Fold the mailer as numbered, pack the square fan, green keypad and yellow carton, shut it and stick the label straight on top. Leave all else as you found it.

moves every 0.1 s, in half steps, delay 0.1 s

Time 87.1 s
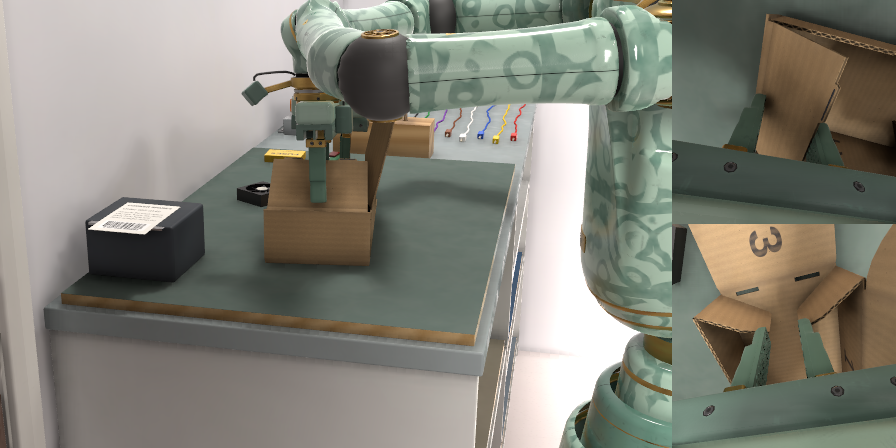C518 R498599605499600500600501493029e540544664 L495593566501599485507515599033e511541504

L497508505509500496490
R502504502 L503510504507500495490
L503508504506500497490
L503512506506500497490
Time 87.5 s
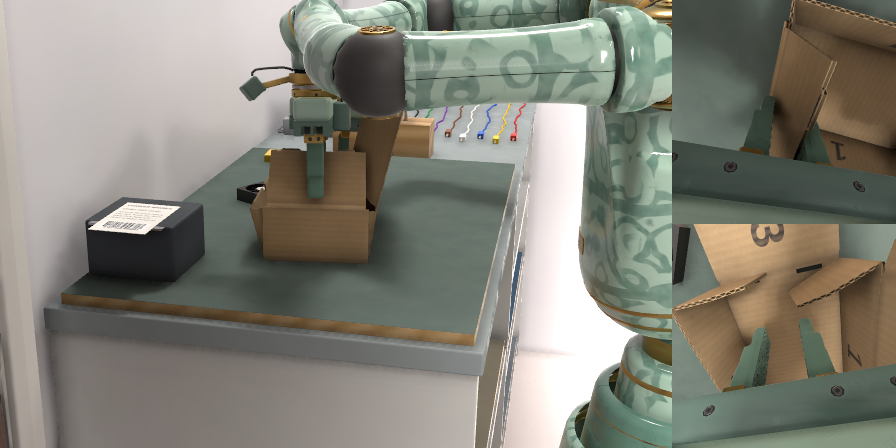C518 R498600605499600501600501493030e540544664 L494592566501599487507513599019e511540503

L502508502506500497490
L502506500504500497490
L502506502504500497495
L502506502504500499495
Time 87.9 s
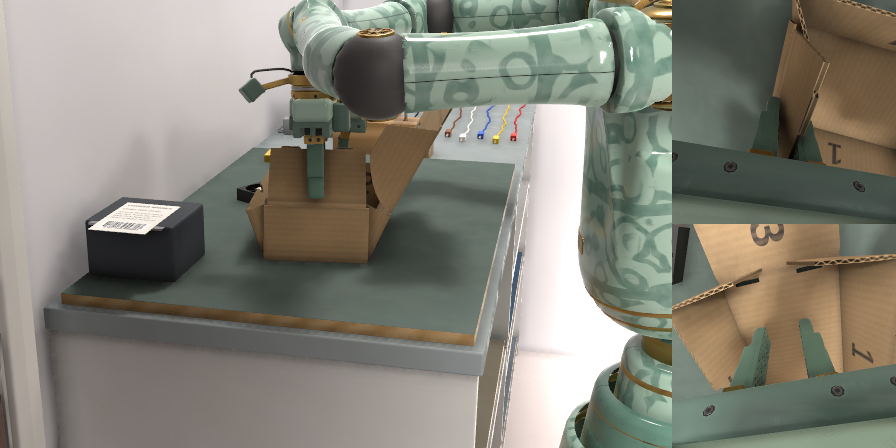C518 R497600605499600500600501493030e540544664 L494592566502599488508512599007e511541503

hold
hold
hold
hold
